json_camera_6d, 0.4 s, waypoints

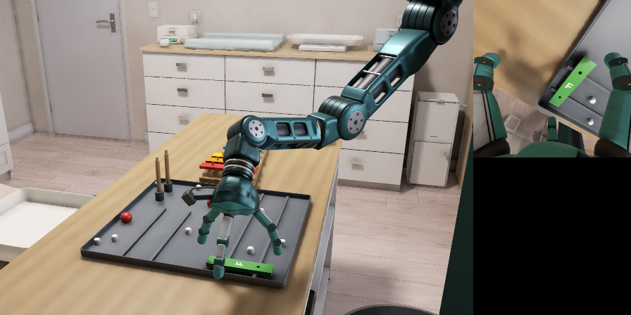R -7 192 954, -4 98 20, 27 -18 95, 148, tips 0 -94 147, 82 47 147, -81 47 147. Base. Camera 1366, 0 -93 -35
{"arm": {"position": [-0.007, 0.192, 0.954], "rotation": [-0.962, -0.093, 0.256, 0.269, -0.182, 0.946], "gripper": 0.148, "thumb": [0.000, -0.094, 0.147], "index": [0.082, 0.047, 0.147], "middle": [-0.081, 0.047, 0.147]}, "base": [0.000, 0.000, 0.000]}

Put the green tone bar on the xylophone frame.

{"arm": {"position": [-0.008, 0.198, 0.952], "rotation": [-0.962, -0.095, 0.255, 0.268, -0.175, 0.947], "gripper": 0.148, "thumb": [0.000, -0.094, 0.146], "index": [0.082, 0.047, 0.147], "middle": [-0.081, 0.047, 0.147]}, "base": [0.000, 0.000, 0.000]}
